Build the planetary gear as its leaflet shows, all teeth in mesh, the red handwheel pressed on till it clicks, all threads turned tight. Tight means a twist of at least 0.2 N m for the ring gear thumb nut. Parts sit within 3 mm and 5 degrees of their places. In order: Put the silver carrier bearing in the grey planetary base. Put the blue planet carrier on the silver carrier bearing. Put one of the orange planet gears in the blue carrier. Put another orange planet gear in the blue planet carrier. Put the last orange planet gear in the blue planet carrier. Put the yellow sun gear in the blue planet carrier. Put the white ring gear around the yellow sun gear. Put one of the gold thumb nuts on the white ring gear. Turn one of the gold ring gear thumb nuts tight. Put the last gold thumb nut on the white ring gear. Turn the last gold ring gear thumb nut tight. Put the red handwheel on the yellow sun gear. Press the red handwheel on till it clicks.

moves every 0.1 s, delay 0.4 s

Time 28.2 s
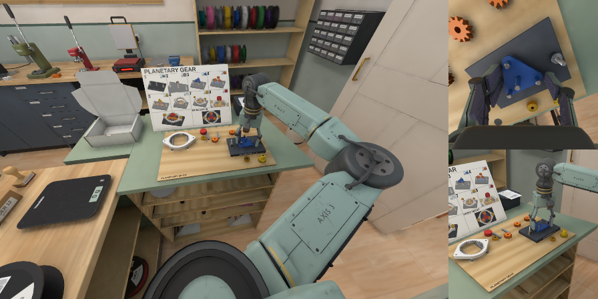C546 R524614374500600500594500466072e567566295

R479493519517506500500
R479498519517506500500
R480499518517506501500
R483499514514504501500
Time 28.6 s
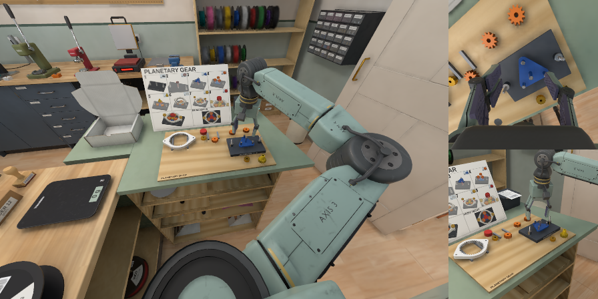C546 R518602379501599514592504461071e566560295

R487499510511503501500
R493500506
hold
hold
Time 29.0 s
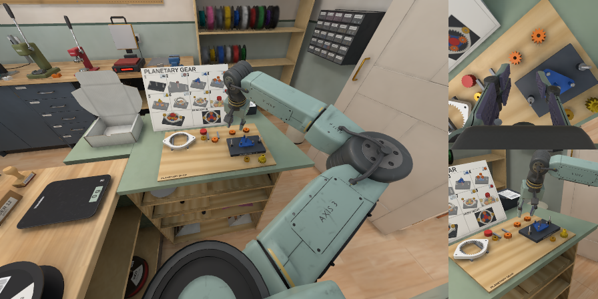C546 R509601386503592539588516455043e566559295

hold
R501503503495500501500
R501507508490500501500
R501511512485500501500
R502513513482500501500
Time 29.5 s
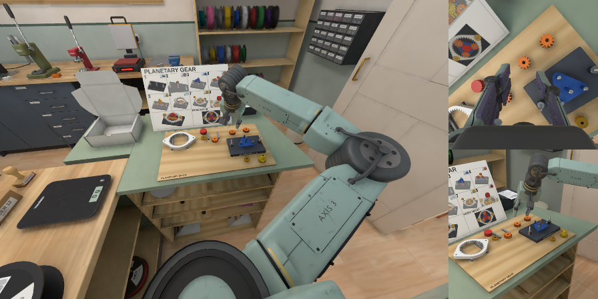C546 R507601388504589545587519455043e565560296

R502513514482500501500
R501513513482500501500
R500519510485500502500
R501525508489500501500
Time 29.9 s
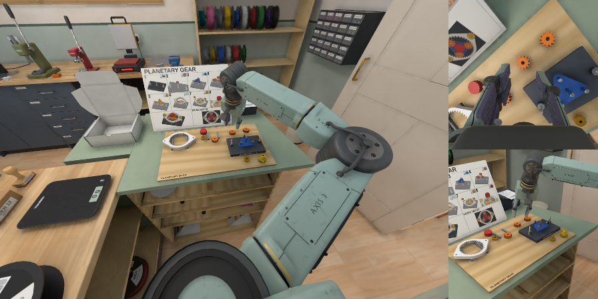C546 R507603392502595532587514452043e561560302

R502524505495500500500
R500519502
R500511500
hold
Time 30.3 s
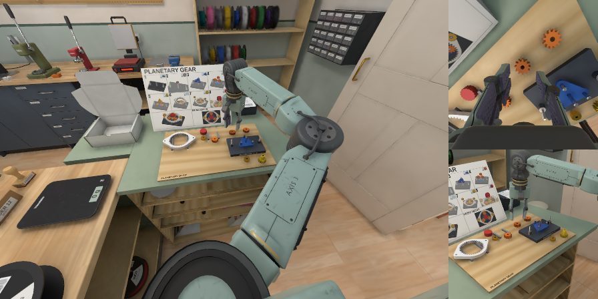C546 R508610397500600505587503451043e548563315

hold
hold
R500500500500501500487
hold
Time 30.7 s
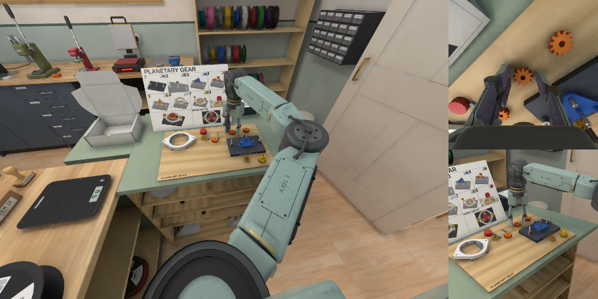C546 R508619398500600500587500451043e546567317

hold
hold
hold
R500499500500499500497
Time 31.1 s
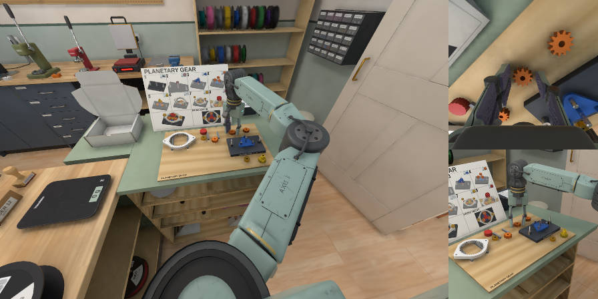C546 R508619398500600500586500450042e547567317

hold
R500500500
R500495500
R501484499
